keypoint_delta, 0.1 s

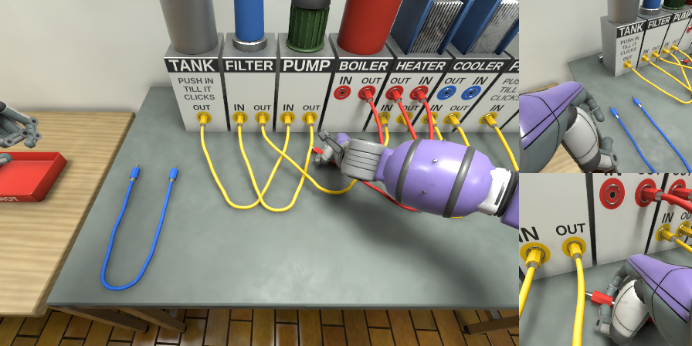R 164 504 455, -43 85 32, 60 0 80, 2, tips 18 33 106, 19 58 107, 6 44 67, -10 41 60. L -397 308 278, 41 87 -26, -18 -20 -96, 16, tips 17 -25 107, 17 -69 108, 6 -43 75, -10 -40 66. Base. Head 0 52. Camera 500, 0 79 62, 100 0 0

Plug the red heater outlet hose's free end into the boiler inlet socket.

R501495500503500504497500496t503526482i506475482m500500497r500501497 L500500500499499496501501505t500500500i500500500m500500500r500500500 B500500500 E501500
